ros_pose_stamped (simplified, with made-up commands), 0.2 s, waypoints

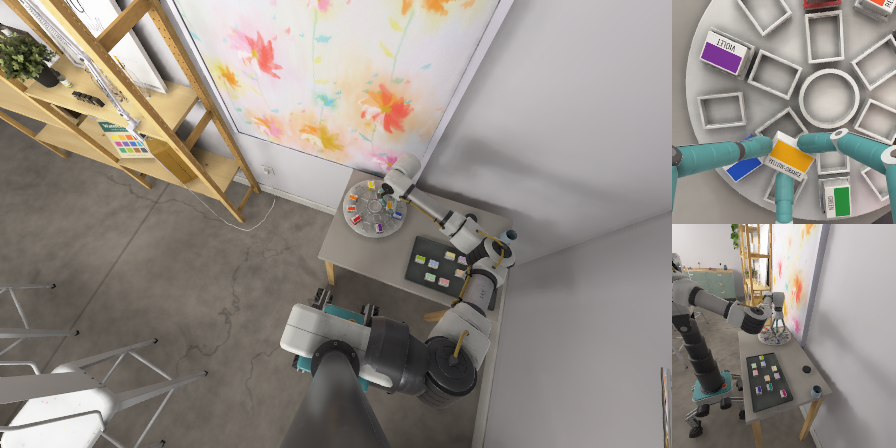R 576 -51 65, 0 0 -100, 95 30 0, 25, tips 0 -17 199, 17 9 199, -17 10 199. Base. Camera 37 10 1128, 34 12 -93, 31 -95 0
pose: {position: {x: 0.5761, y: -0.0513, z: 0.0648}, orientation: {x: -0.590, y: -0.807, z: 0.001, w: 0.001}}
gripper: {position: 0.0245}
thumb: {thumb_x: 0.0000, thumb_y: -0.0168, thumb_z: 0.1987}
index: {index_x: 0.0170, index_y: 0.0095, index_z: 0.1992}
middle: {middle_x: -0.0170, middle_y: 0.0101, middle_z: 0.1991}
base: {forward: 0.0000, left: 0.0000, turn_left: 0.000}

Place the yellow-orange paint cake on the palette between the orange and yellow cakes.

pose: {position: {x: 0.5956, y: -0.0041, z: 0.0648}, orientation: {x: -0.508, y: -0.862, z: -0.001, w: 0.000}}
gripper: {position: 0.0097}
thumb: {thumb_x: 0.0000, thumb_y: -0.0085, thumb_z: 0.1966}
index: {index_x: 0.0020, index_y: 0.0035, index_z: 0.1942}
middle: {middle_x: -0.0023, middle_y: 0.0035, middle_z: 0.1941}
